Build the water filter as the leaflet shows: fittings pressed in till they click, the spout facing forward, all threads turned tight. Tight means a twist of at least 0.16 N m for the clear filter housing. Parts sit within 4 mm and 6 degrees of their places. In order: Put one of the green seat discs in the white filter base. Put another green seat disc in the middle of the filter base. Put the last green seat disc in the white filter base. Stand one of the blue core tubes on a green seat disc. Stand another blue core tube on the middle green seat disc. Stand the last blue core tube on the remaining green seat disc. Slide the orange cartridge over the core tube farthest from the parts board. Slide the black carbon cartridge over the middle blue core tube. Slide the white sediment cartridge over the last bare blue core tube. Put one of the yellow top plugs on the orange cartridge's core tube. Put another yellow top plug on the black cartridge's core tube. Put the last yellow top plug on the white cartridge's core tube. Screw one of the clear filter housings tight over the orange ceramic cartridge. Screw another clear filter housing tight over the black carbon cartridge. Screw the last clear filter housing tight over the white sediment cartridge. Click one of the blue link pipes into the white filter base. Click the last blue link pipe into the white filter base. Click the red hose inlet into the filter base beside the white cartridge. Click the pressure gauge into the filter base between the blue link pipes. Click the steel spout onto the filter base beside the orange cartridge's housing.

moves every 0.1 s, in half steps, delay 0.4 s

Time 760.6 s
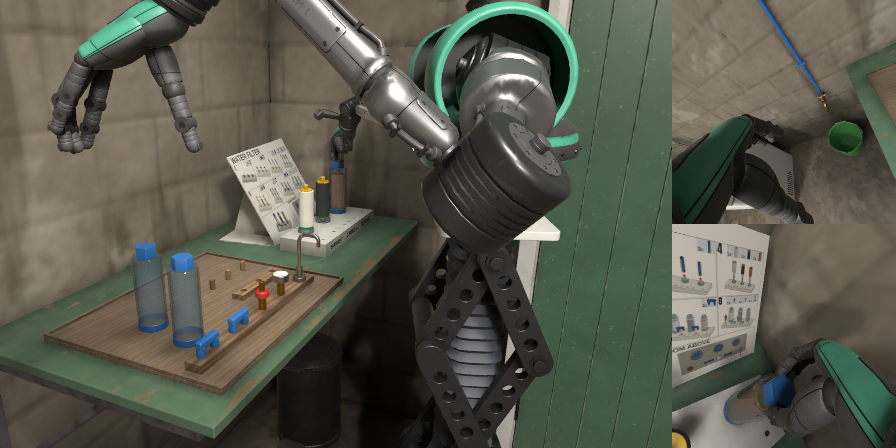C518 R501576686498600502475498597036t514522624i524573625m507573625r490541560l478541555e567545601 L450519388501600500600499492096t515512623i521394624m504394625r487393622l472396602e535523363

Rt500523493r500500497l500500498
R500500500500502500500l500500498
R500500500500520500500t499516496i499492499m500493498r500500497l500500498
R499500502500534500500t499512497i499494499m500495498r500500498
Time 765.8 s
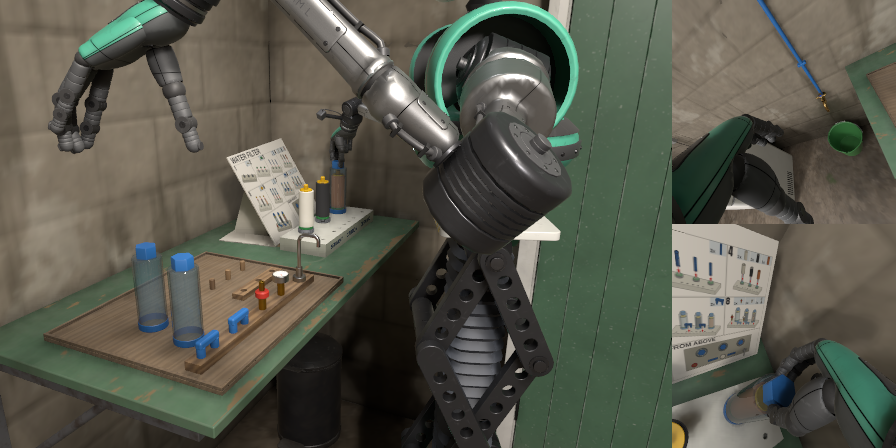C518 R501576686498600502463498593032t515524624i524572625m506571625r490541563l478540557e569545601 L450519388501600500600499492096t515512623i521394624m504394625r487393622l472396602e535523363

R500500500500532500500t500517496i499492498m500493498
R500500500500526500500t501506499i499497500m500497499r500500501l500500501
R500500500500508500500t501499500i500501500m499500500
Rt502499500i500502500m499501500
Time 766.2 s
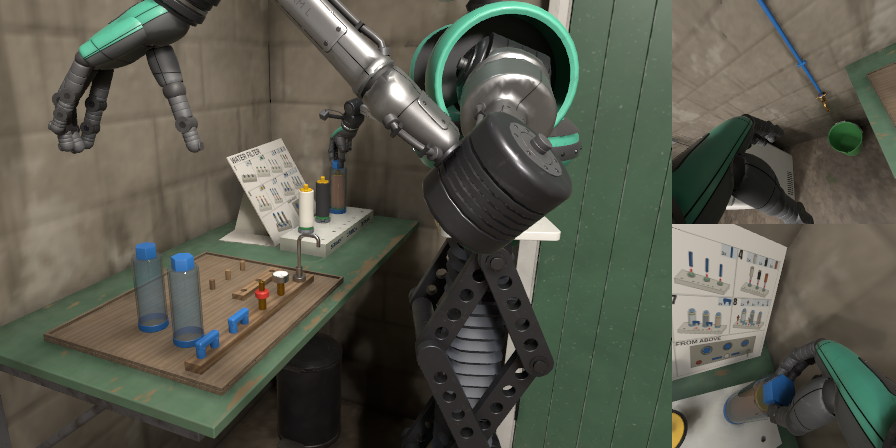C518 R501576686498600502463498593032t514525624i524571625m507571625r490541559l479540554e569545601 L450519388501600500600499492096t515512623i521394624m504394625r487393622l472396602e535523363

R502500501500496500500t502505499i500497499m499498499r500499507l501499505
R502500501500484500500t502515497i499493499m500494498r500500504l501499503
R500500500500472500500t502522494i499489498m500490497r500501500l501500500
R500498500500476500500t502524493i498488497m500490497r500500497
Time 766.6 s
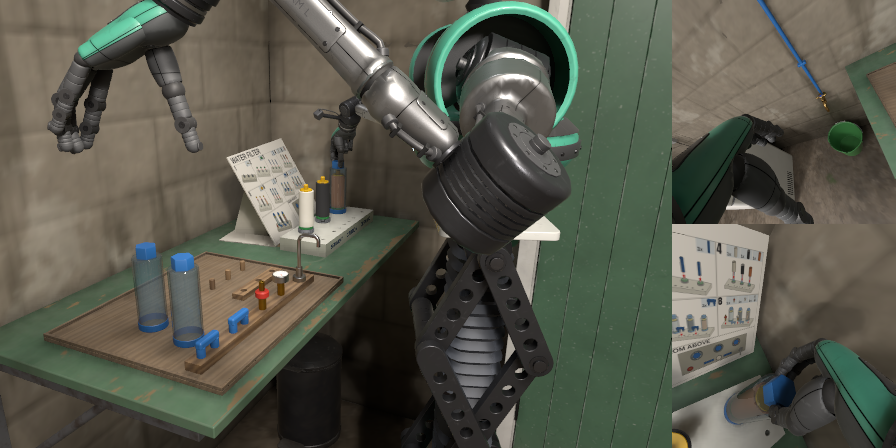C518 R501576686498600502476498597035t513523625i524572626m506573625r490541560l478540554e567545601 L450519388501600500600499492096t515512623i521394624m504394625r487393622l472396602e535523363

Rt501523493r500500497
Rr500500497l500500498
R500498500500502500500l500500498
R500498500500518500500r500500497l500500498
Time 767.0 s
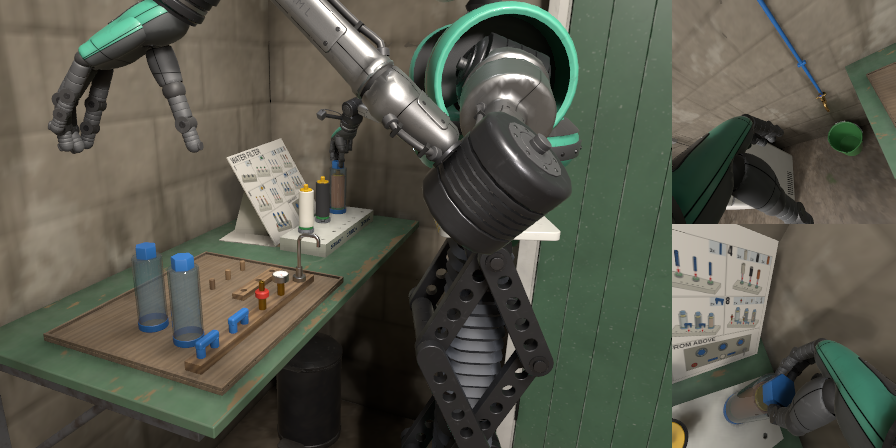C518 R501576686498600502463498593032t515525624i524572625m506572625r490541563l479540557e569545601 L450519388501600500600499492096t515512623i521394624m504394625r487393622l472396602e535523363

R500498500500532500500t500517495i499491498m500493498
R500498500500524500500t501506499i500497500m500497500r500500501l500500501
Rt501499500i500501500m500501500
Rt502499500i500502500
